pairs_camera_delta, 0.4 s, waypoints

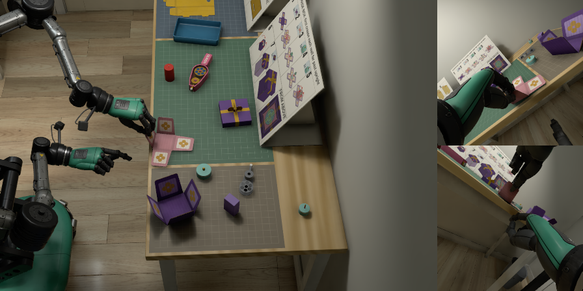R -326 69 1689, 57 50 65, 82 -29 -50, 0, tips 33 78 95, 29 110 121, 5 40 64, -10 38 59, -22 38 55. L -214 -42 1627, 41 56 72, -90 16 40, 0, tips 15 -42 124, 23 -53 125, 6 -54 125, -10 -43 56, -22 -42 51. Base. Camera 2154, 1 -58 -81

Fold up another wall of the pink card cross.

R: position x=-1 y=-2 z=+1 rotation rx=+0.0 ry=+0.6 rz=+0.8 thumb thumb_x=+0 thumb_y=+0 thumb_z=+1 index index_x=+0 index_y=+0 index_z=+1 middle middle_x=+0 middle_y=+0 middle_z=-1 ring ring_x=+0 ring_y=+0 ring_z=+0 little little_x=+0 little_y=+0 little_z=+0 | L: position x=+5 y=-16 z=+12 rotation rx=-0.5 ry=+16.3 rz=+23.2 thumb thumb_x=+3 thumb_y=-17 thumb_z=-7 index index_x=-2 index_y=+9 index_z=-3 middle middle_x=-1 middle_y=+9 middle_z=-4 ring ring_x=+0 ring_y=+0 ring_z=+0 little little_x=+1 little_y=+1 little_z=+1 | base forward=+0 left=+0 turn_left=+0.0
